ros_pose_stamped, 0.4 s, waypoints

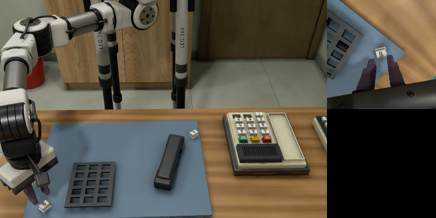R 832 -216 57, -1 0 -100, 78 -63 0, 22. Base. Camera 1336 58 725, -77 2 -64, 2 100 0
pose: {position: {x: 0.8316, y: -0.2165, z: 0.0569}, orientation: {x: 0.901, y: 0.433, z: -0.003, w: 0.000}}
gripper: {position: 0.0223}
base: {forward: 0.0000, left: 0.0000, turn_left: 0.000}

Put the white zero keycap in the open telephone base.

pose: {position: {x: 0.8354, y: -0.2119, z: 0.0274}, orientation: {x: 0.902, y: 0.433, z: 0.001, w: 0.001}}
gripper: {position: 0.0323}
base: {forward: -0.0002, left: 0.0001, turn_left: 0.000}
